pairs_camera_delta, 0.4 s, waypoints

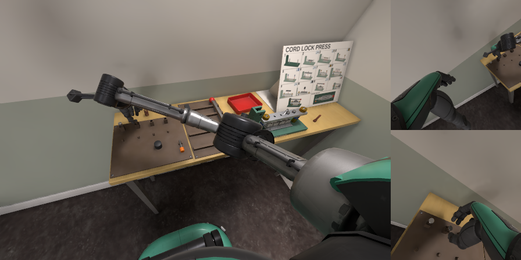R -246 -53 561, -5 63 78, -10 -77 62, 26, tips 15 26 124, 24 67 126, 6 67 126, -10 40 66, -22 39 60. L -425 -7 121, -4 64 77, 31 74 -60, 96, tips 15 12 123, 21 -106 124, 4 -106 125, -13 -107 122, -28 -104 102. Base. Head -18 42. Camera 479, 5 -64 -77

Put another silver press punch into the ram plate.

R: position x=+0 y=+13 z=+20 rotation rx=+0.1 ry=-0.5 rz=-0.2 thumb thumb_x=+0 thumb_y=+0 thumb_z=+0 middle middle_x=+0 middle_y=-1 middle_z=+0 ring ring_x=+0 ring_y=+0 ring_z=+0 little little_x=+1 little_y=+0 little_z=+0 | L: position x=+0 y=+0 z=+0 | base forward=+0 left=+0 turn_left=+0.0
